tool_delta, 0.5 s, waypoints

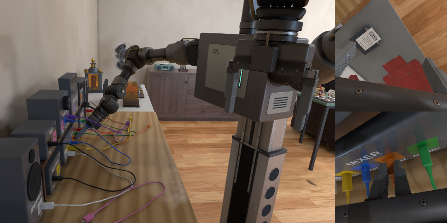R -394 485 1098, -63 69 -36, -15 34 93, 11. L 171 120 412, 0 100 0, 77 0 -64, 110. Base. Camera 534, 2 29 96, 100 -6 0

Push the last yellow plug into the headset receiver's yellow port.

R497498489500499500511 L500500500 B500500500
